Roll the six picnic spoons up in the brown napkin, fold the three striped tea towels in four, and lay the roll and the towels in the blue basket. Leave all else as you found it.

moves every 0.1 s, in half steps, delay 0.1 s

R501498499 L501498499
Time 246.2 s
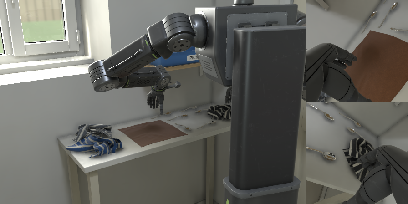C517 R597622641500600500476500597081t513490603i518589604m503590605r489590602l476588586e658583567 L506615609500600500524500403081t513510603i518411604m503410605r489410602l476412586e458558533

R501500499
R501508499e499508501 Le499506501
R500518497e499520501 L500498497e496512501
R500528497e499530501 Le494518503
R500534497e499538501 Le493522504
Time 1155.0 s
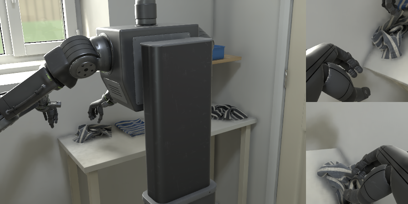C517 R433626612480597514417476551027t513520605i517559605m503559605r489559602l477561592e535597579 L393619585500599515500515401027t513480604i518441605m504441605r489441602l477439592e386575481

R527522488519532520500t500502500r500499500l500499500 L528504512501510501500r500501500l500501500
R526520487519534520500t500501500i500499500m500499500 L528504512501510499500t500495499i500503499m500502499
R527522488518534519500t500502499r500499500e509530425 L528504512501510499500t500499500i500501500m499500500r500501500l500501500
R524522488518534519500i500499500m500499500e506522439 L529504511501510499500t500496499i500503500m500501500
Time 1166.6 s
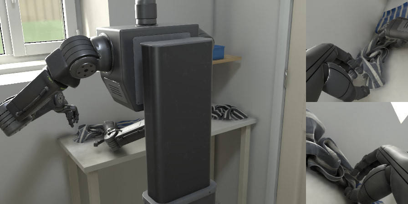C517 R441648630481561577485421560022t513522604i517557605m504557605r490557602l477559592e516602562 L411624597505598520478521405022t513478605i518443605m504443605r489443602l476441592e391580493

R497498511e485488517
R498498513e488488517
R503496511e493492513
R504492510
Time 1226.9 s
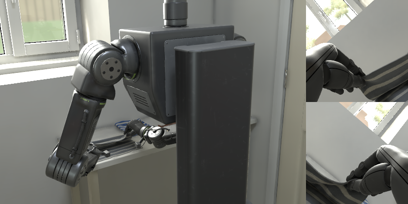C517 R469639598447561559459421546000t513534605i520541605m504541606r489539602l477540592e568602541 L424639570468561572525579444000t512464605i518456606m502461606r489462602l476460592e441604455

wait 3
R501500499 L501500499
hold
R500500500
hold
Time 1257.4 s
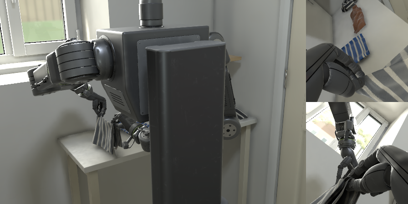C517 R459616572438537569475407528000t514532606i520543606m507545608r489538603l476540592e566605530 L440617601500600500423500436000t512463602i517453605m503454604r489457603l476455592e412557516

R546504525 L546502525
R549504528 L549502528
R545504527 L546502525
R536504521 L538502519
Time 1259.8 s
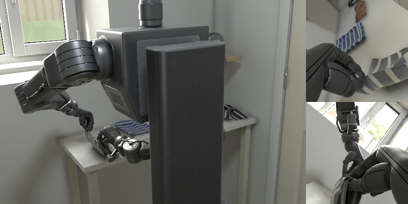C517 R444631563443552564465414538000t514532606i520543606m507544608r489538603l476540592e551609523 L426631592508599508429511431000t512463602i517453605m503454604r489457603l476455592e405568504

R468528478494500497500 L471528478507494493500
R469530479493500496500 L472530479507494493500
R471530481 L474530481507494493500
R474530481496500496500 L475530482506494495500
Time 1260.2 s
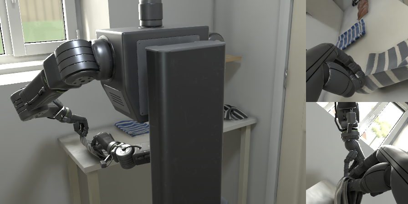C517 R438636559444555562464416541000t514532606i520543606m507544608r489538603l476540592e544610520 L421636589512599512432517429000t512463602i517453605m503454604r489457603l476455592e404572500

R475528482496500496500 L479530484506494495500e505516490
R479528484496498496500 L483528485506496495500
R482528487496498496500 L485528487507496496500
R483530488496500496500 L486528488507496496500
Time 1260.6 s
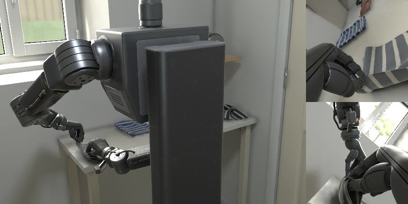C517 R434642556446557561462418543000t514532606i520543606m507544608r489538603l476540592e538610519 L417642586515598516435522427000t512463602i517453605m503454604r489457603l476455592e404575497

R485528490493500496500 L488528490507494496500
R486526488 L489526488506494495500
R492518491 L493518493
R497510494499500499500
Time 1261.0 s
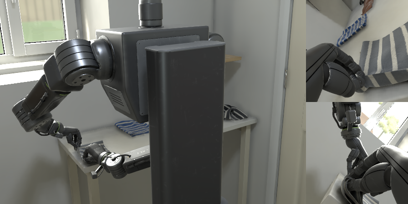C517 R431647555447561559459420545000t514532606i520543606m507544608r489538603l476540592e533609518 L414647585517596520438527426000t512463602i517453605m503454604r489457603l476455592e406579496

R500502497
hold
hold
R500496500t501526490i497488495r500501500l500501500 L501498499
R500494500t500517494i497493497m497492495r500503500l500503500
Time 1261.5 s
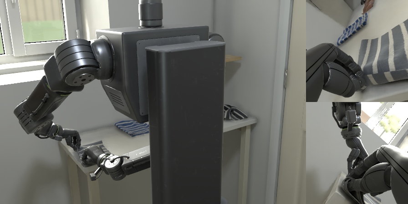C517 R430648554447561559459421545000t514532606i520543606m507544608r489538603l476540592e532609518 L414648584518596521438528426000t512464602i517453605m503454604r489457603l476455592e407579496

R500492503t499502498i498502499m498501497r500509500l500510500
R500492503t499503498i498501500m498499497r500505500l499505500
R500492503t500498498i498505499m499505498r500509500l500506500
Rt500501498i498502499m499502498r500502500l501502500
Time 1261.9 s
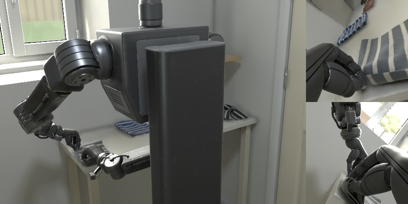C517 R429647554447561559459421545001t512532605i519545606m504545606r489544602l476546592e532609518 L413648584518596521438528426000t512463602i517453605m503454604r489457603l476455592e407579496

R507494493t500495499i498507499m499507499r500506500l500506500
R513496482t500497500i500503500m500503500r500503500l500504500
R519496474t500493501i501506501m500506501r500506500l500507500
R522496471
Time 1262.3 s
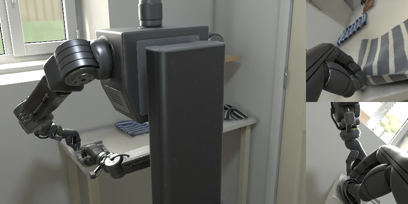C517 R430647554447561559459421546009t512529604i517551605m503551605r489550602l476551592e533609517 L413648585518596521438528426000t512463602i517453605m503454604r489457603l476455592e407579496

R523496470t500497500
R523498470i500501500r500502500
R521498469t500499500
R521498469
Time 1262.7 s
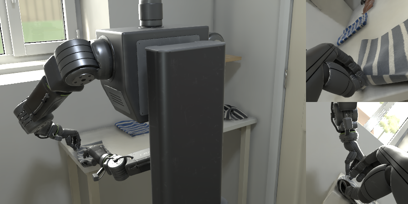C517 R434646549447561559459421545017t512525604i518554606m503554605r489554602l477556592e537610515 L413648584518596521438528426000t512463602i517453605m503454604r489457603l476455592e407579496

R521498469
R522498471
R516498479
hold
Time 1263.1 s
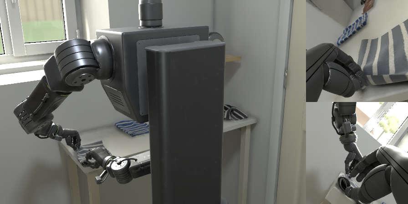C517 R437646543447561559459421546018t512524605i518554606m503554605r489555602l477556592e540610512 L413648584518596521438528426000t512463602i517453605m503454604r489457603l476455592e407579496

hold
hold
L501498499t502486494
L500496497t502491497i500507498m501501500r500499500l500498500
L499496496t501502501i500500499m501497501r500494500l499494500
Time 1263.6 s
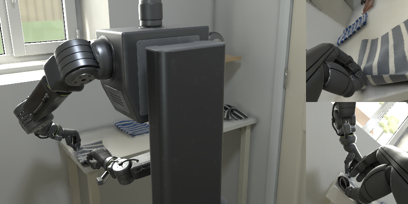C517 R438646542447561559459421545018t512524605i518554606m503554605r489555602l477556592e541610512 L413648584518596521438528426000t512463602i517453605m503454604r489457603l476455592e407579496

R504498499l500501500 L497494494t500508502i500497500m500496501r500493500l500493500
R506496497 L495494494t500514502i500492500m500491501r500492499l501492500
R509494497t500499500i500501500m500501500r500501500 L493492493t500509502i500496501m500497501r500496500l501496500
R513490499 L492488491t500508500i500494500m500494500r500493500l500493500
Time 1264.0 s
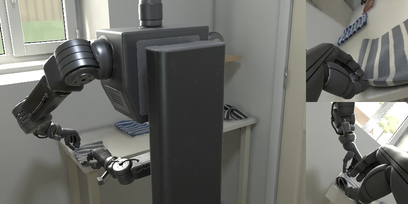C517 R438646542447561559459421545018t512524605i518554606m503554605r489555602l477557592e542610511 L412647584518596521438528426012t513473604i518448605m503448605r489449602l477447592e406579495

R520486501i500501500m500501500l500501500 L490484490t500502500i500498500m500498500r500496500l500497500
R527482505499500499500i500501500 L493480487500498500500t500504500i500496500m500495500r500495500l500495500
R535478511496500496500t500499500i500501500m500501500r500501500l500502500 L500476486499496501500t500502500i500498500m500498500r500498500
R543474522490500493500i500501500 L510468485497490503500t500502500i500498500m500498500r500498500l500497500
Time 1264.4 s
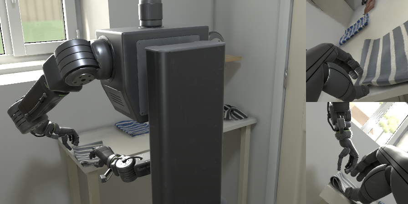C517 R442643542448562558458422546020t512523605i518556606m503555605r489556602l477558592e545610511 L411645582517596521439527426021t513478605i518444605m503443606r489443602l477442592e404579493

R551470534486500488500t500498500i500502500m500502500r500502500 L519462485497488503500
R555468541485500487500 L527458485496486501500t500501500i500499500r500499500
R558466544483500485500l500501500 L531458487496484501500t500501500i500499500m500499500r500499500e460462475
R561466547483500485500 L534458484494484503500
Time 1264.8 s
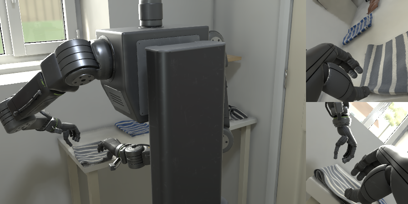C517 R450639548452570553453429552024t512521605i518557606m503557605r489558602l477559592e555609511 L413639580514597520444525421024t513479604i518442605m503442606r489442602l477440592e397576486

R561464547483500485500t501499500i500501500m500501500r500501500l500502500 L533456485494484503500t500501500r500499500l500499500
R561466547485502487500 L534456484496486501500
R555466544485502487500 L532458484496486501500
R539476529 L524470488
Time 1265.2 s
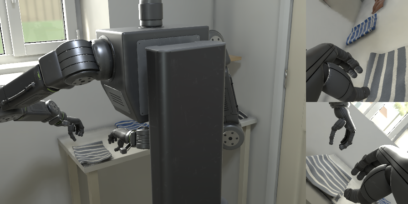C517 R461633556459579545447439559025t513521605i518558606m503558605r489559602l477561592e565607513 L419632577511598519451521415025t512480604i518442605m503442606r489441602l477439592e390567483

R521488513495500494500
hold
hold
hold
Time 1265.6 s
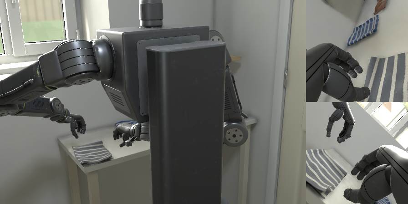C517 R464631559462582542445443561025t513520605i518558606m503558605r489559603l477561592e569606516 L421629577510598518454520414025t512480604i518442605m503442606r489441602l477439592e388563483

L501498499
hold
L503498500
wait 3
R506490521496504498500 L509498497503486500500
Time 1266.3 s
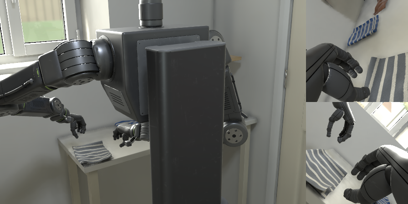C517 R464631559462582543445443561025t513520605i518558606m503558605r489559603l477561592e569606516 L421629577510598518454521414025t512480604i518442605m503442606r489441602l477439592e388563483

R513480546492510497500l500499500 L516498493506476500500
R517474564489514494500 L523494492508468500500
R519474567487516493500 L524494494510466499500
R518472566489514491500 L521492496510462499500
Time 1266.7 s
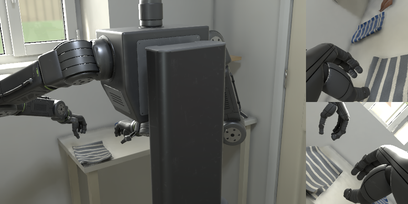C517 R466629565465584541447446566025t513520605i518558606m503558605r489559603l477560592e569606520 L423629576508598521463522410025t512480604i518442605m503442606r489441602l477439592e388564481

R518472566489514491500 L517494495510462499500r500501500l500501500
R518472566489514491500e486494549 L519494493510462499500
R519472567489516494500e484494550 L519496493511462500500
R519472567489516494500 L520496495510462502500
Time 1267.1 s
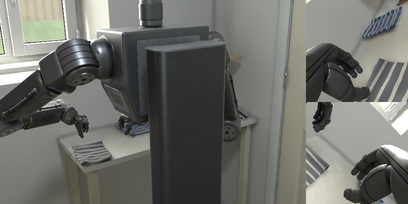C517 R469625577473589537450454574026t513520605i518558606m503558605r489559603l477560592e566605528 L426628576503596527484527405025t512480604i518442605m503442606r489442602l476440592e393576474

R519472567489516494500t500501500i500499500r500499500 L519496493510464502500t500499500m500501500
R518472566489516491500 L521494494508464500500
R518472566489516491500 L520494492510464499500e547546491
R517472567489516491500 L521496494510464499500
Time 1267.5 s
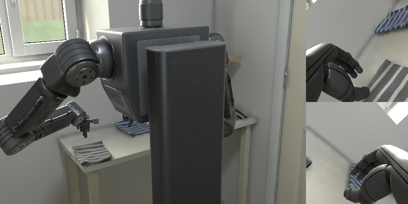C517 R472621589480592533456461581025t513521605i518558606m503558605r489558602l477560592e563604536 L429627575497595532505532406025t512479604i518442605m503442606r489442602l476440592e401587470

R517474564489514494500 L520496495508466500500
R511482544 L514496495507476502500
R506490521496504498500
L503498497
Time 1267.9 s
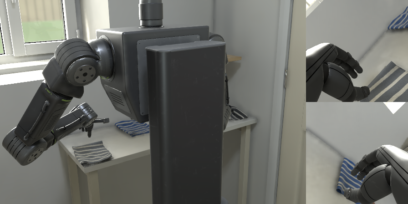C517 R475616600486595529461468587024t513521605i518558606m503558605r489558602l477560592e559602543 L432626574490593536524537410024t512479604i518442605m503442606r489442602l476440592e408594469

R501498499
L501500499500500500500
hold
B501495497
